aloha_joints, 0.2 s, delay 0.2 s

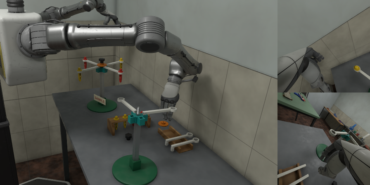R joints 85 66 -114 71 -74 94 -14, 541 -473 175, -2 1 -100, -89 -46 1, 23, tips 15 31 134, 26 70 135, 7 70 135, -11 43 71. L joints 68 62 -44 119 62 -93 64, 658 230 432, 0 0 -100, -100 0 0, 104, tips 9 10 133, 25 -112 135, 7 -113 135, -11 -113 131. Torso joints 766. Base. Camera -200 -1175 705, 57 72 -39, 80 -60 5
[1.185, 1.083, -0.764, 2.077, 1.083, -1.622, 1.121, 1.00, 0.009, 0.010, 0.133, 0.025, -0.112, 0.135, 0.007, -0.113, 0.135, -0.011, -0.113, 0.131, 1.477, 1.155, -1.989, 1.244, -1.287, 1.640, -0.242, 0.22, 0.015, 0.031, 0.134, 0.026, 0.070, 0.135, 0.007, 0.070, 0.135, -0.011, 0.043, 0.071, 0.766, 0.000, 0.000, 0.000]

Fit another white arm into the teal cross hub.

[1.185, 1.083, -0.763, 2.077, 1.084, -1.621, 1.122, 1.00, 0.009, 0.010, 0.133, 0.025, -0.112, 0.135, 0.007, -0.113, 0.135, -0.011, -0.113, 0.131, 1.456, 1.115, -2.017, 1.266, -1.614, 1.418, -0.659, 0.22, 0.016, 0.031, 0.134, 0.025, 0.070, 0.135, 0.007, 0.070, 0.135, -0.011, 0.044, 0.070, 0.766, 0.000, 0.000, 0.000]
